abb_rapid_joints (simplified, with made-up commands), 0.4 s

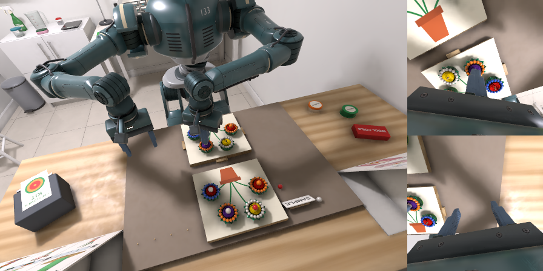R joints 80 51 -74 103 -94 99 40, 462 -241 126, 0 0 -100, 18 -98 0, 70. L joints 87 6 -91 82 -93 89 38, 453 -41 84, 0 0 -100, -61 -79 0, 0. Torso joints 363. Base. Camera 875 -102 568, -67 9 -74, 23 97 -9
T_ROB_R: MoveAbsJ [80.2,50.8,-74.1,102.7,-94.4,99.2,40.2], v10, fine, tool0;
T_ROB_R: g_MoveTo 69.8;
T_ROB_L: MoveAbsJ [86.9,6.5,-90.7,82.0,-92.9,88.6,38.2], v10, fine, tool0;
T_ROB_L: g_MoveTo 0.0;
Set_torso [362.6];
Set_base [0.0,0.0,0.0];

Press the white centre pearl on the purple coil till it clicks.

T_ROB_R: MoveAbsJ [80.1,50.6,-74.2,102.0,-94.4,99.2,39.9], v10, fine, tool0;
T_ROB_L: MoveAbsJ [85.3,6.3,-91.9,81.1,-94.1,87.0,37.6], v30, fine, tool0;
T_ROB_L: g_MoveTo 0.5;
Set_base [-0.1,0.1,0.0];
